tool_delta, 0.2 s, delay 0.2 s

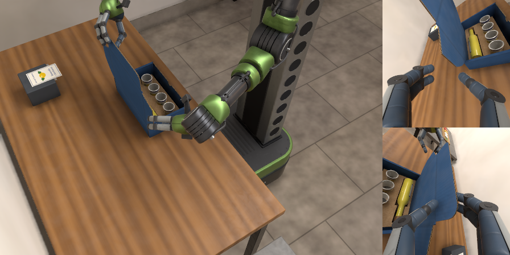R -257 829 974, 2 45 -89, -59 -72 -37, 28, tips 0 -24 145, 12 22 146, -12 21 146. L -91 916 705, -74 51 43, 67 62 42, 46, tips 0 32 145, 12 -31 146, -12 -31 146. Base. Camera 1099, 1 80 60, 100 -1 0

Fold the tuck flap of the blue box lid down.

R501498505501500502489t500505500i500493500m500494500 L500500500500500500499i500500500m500500500 B500500500
